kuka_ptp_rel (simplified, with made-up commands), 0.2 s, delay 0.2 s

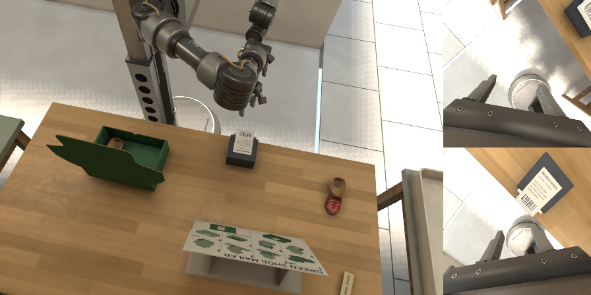R joints 99 40 -116 129 -72 -12 28, 420 -276 175, 9 -4 -100, -53 -85 -1, 56. L joints 88 -6 -106 100 -67 -15 -37, 425 -75 146, 14 -17 -97, -78 -62 0, 84. Torso joints 802. Base. Camera 415 -985 1144, -5 47 -88, 98 21 5

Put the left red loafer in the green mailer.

R: PTP_REL {A1 0.09, A2 0.01, A3 0.00, A4 0.40, A5 -0.09, A6 -0.12, A7 0.39}
L: PTP_REL {A1 0.07, A2 -0.03, A3 0.04, A4 0.36, A5 -0.13, A6 -0.16, A7 0.37}
SET_base({forward 30.5, left -0.4, turn_left -1.58})
